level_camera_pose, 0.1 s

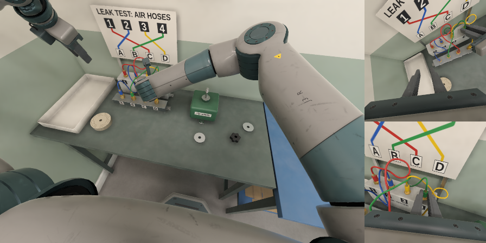R -115 451 591, 0 48 87, 100 0 0, 14. L -365 275 489, -14 86 49, 85 36 -39, 34. Camera 1397, 0 82 58, 100 0 0
R471613398500548587600500500014 L409569372486586549585536461034

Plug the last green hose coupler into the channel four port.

R471616398500552585600500500000 L409569373486586549585536460034
